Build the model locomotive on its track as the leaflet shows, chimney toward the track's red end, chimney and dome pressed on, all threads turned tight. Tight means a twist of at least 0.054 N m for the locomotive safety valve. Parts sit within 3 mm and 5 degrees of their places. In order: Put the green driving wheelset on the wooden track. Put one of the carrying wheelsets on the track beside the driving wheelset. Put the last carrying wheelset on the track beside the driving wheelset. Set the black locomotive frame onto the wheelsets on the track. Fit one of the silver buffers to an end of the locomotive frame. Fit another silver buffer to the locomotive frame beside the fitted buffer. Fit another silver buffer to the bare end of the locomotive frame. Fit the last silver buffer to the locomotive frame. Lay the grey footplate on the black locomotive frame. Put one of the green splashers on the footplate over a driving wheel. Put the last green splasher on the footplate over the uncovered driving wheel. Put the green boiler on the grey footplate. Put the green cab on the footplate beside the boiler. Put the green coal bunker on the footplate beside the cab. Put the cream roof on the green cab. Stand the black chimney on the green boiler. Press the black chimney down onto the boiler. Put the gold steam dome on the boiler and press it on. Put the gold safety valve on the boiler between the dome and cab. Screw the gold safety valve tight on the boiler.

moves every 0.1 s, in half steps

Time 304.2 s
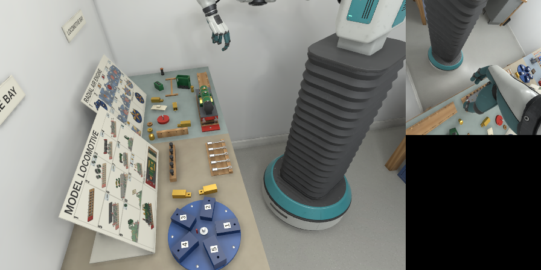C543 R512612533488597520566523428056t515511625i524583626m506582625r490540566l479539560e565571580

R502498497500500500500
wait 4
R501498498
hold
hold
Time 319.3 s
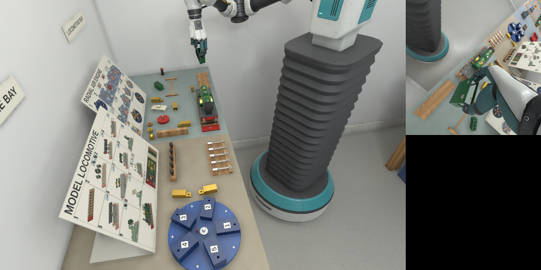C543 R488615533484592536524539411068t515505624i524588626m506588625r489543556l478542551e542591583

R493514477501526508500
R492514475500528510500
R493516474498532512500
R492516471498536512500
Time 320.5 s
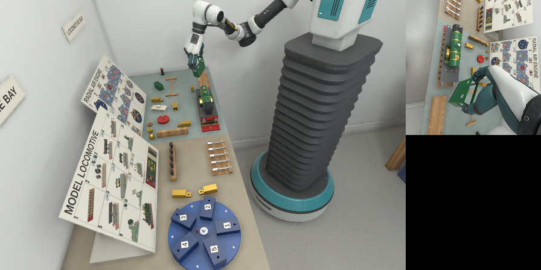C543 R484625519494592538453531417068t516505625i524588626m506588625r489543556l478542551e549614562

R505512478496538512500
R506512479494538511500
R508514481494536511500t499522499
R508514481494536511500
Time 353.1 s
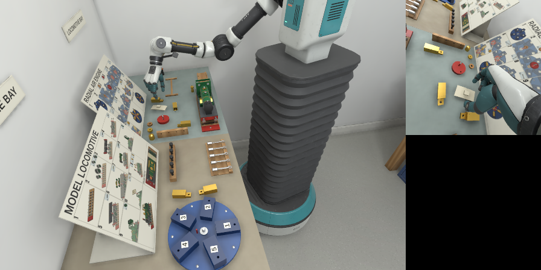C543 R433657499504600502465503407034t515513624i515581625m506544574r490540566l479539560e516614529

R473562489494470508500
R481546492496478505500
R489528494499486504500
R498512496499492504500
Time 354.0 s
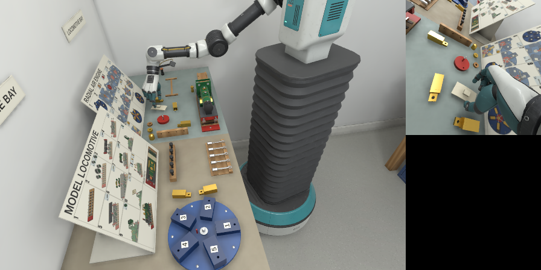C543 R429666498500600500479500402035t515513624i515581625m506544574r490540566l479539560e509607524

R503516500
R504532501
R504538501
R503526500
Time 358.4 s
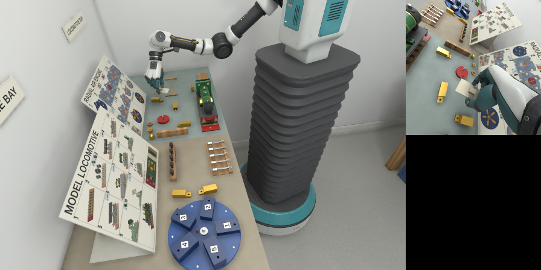C543 R437648499499600500483500402020t515522624i515569625m506545563r490543556l478542551e515613532

R555438505500492500500
R573436507500488500500
R583444508500486497500
R581460508500488497500
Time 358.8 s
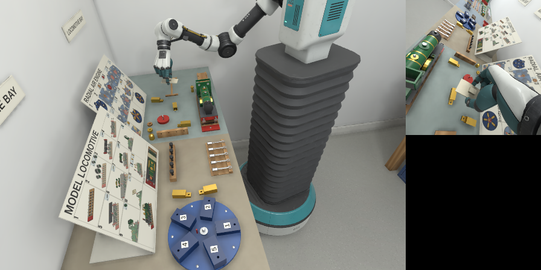C543 R451637501499600500491500400020t515522624i515569625m506545563r490543556l478542551e521616541

R572476506500488497500
R559490506500490500500
R553496504500492500500
R562496506498490499500
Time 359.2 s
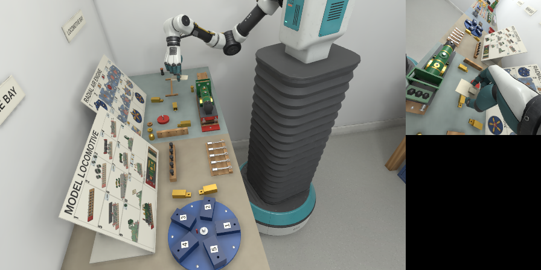C543 R463635503499600500497500400020t515522624i515569625m506545563r490543556l478542551e528618551

R578496508500488497500
R587496510500486500500
R588498509500486500500
R573498505498488499500
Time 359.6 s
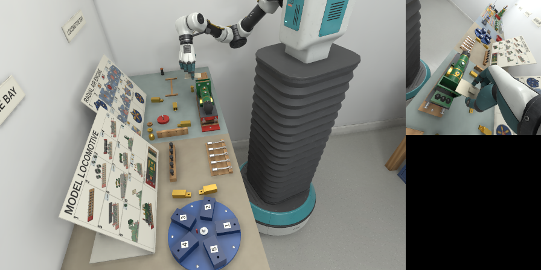C543 R480635505499600500507500400020t515522624i515569625m506545563r490543556l478542551e537616566

R554498502500492497500
R542502502500492497500
R537506502500494500500
R528514500500496500500
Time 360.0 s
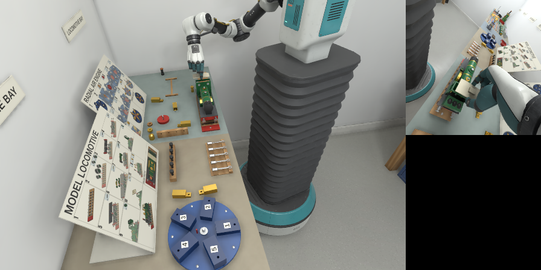C543 R488636506500600500511500401020t515522624i515569625m506545563r490543556l478542551e542611575

R518518499
R508512499
R501504498500498500500
R500498497
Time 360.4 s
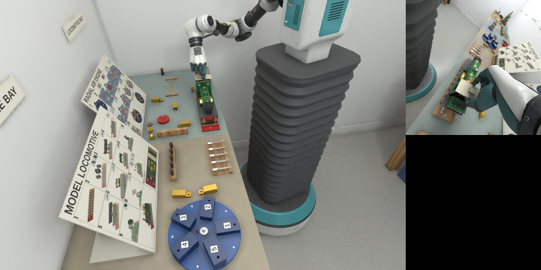C543 R490639506500600500512500401020t515522624i515569625m506545563r490543556l478542551e544611576

hold
hold
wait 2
R498500496
hold
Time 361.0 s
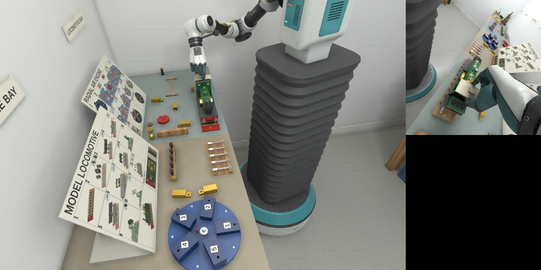C543 R490639506500600500513500401020t515522624i515569625m506545563r490543556l478542551e544612576

hold
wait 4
R500500497
R499504494
R499508494500500497500
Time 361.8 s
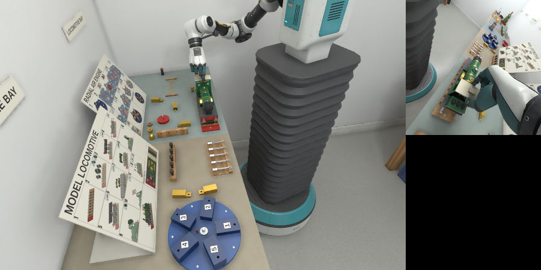C543 R489640506500600500513500401020t515522624i515569625m506545563r490543556l478542551e544613575

R499508494
R501508496
R501506496
R501506498
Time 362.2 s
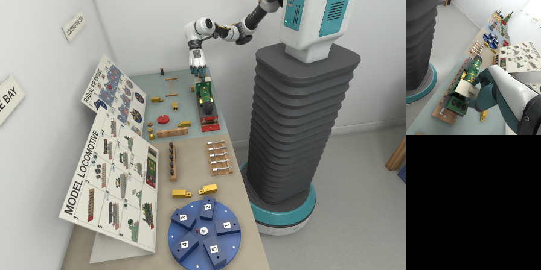C543 R489642505501600500513500401020t515522624i515569625m506545563r490543556l478542551e545615573

R501504498
R500496497t500518496
hold
hold
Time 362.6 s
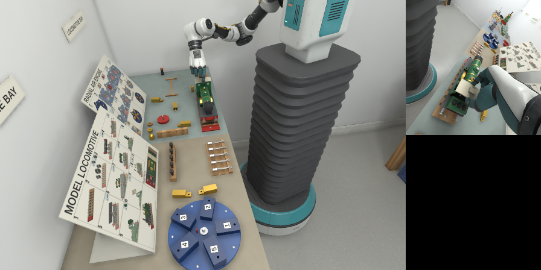C543 R489642505501600500513500401020t514522624i515569625m506545563r490543556l478542551e545615572

hold
hold
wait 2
R501502498
R501506498
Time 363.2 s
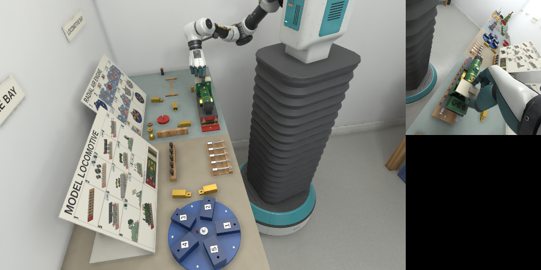C543 R489642505501600500513500401020t514522624i515569625m506545563r490543556l478542551e545615572

hold
hold
R500498497
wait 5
Rt500509498i501491498
Rt499500500i500499500
Rt500498500i500502500
Rt500496500i500504500
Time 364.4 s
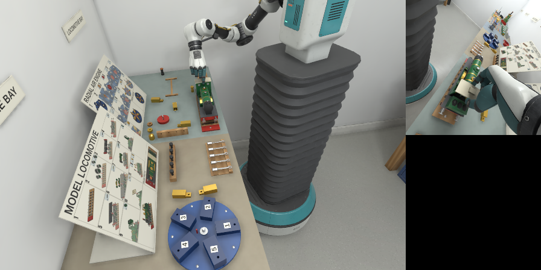C543 R489643505501600500513500401022t514520624i515570626m506545563r490543556l478542551e545615572

Rt500490500i500512500m500499503r500499502l500499501
Rt501490500i500512500m500499507r500497504l501497503
Rt501495500i500508500m500498507r500499505l500499504
Ri500502500m500499507r500499503l501499503
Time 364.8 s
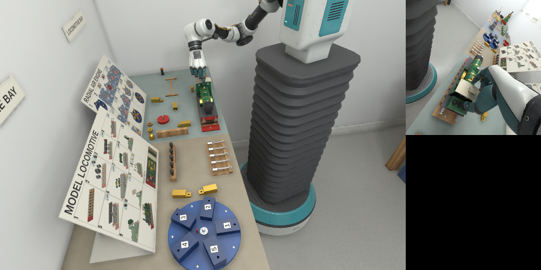C543 R489643506501600500513500401037t515511624i515582626m506543569r490541559l478540553e545616572

Ri500499500m500500505r500501504l501500506
Rr500501504
Rr500501503
Rr500500502
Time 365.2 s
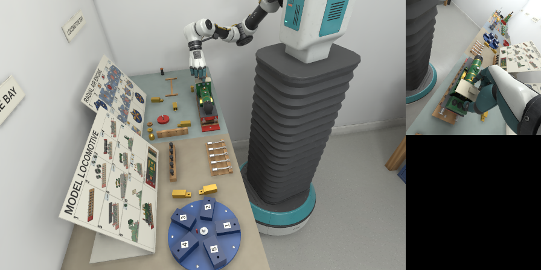C543 R489643505501600500513500401035t515512624i515581626m506543574r490542564l479539559e545616572

R501488498m500500501r500499501
R501472498
R501458498r500499501
R500452497
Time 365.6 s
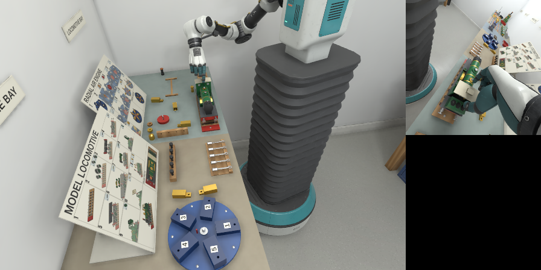C543 R489638506501600500513500401035t515512624i515581626m506543574r490541565l479540559e544612575

R500454497r500499501
R501464496
R502478497
hold
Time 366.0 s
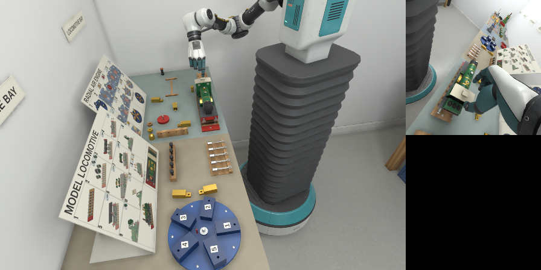C543 R489631506501600500513500401035t515512624i515581626m506543574r490540566l479540559e540607578

R500496497
hold
hold
B501500501
